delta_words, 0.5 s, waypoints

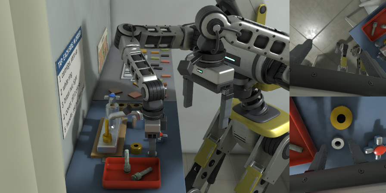R 26 700 1059, 0 100 0, 2 0 100, 47. L 139 411 773, 0 100 0, -56 0 83, 110. Base. Camera 728, 0 43 90, 100 0 0

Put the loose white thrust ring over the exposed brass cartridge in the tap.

R down 14 tipaway 0 L right 0 B500500500
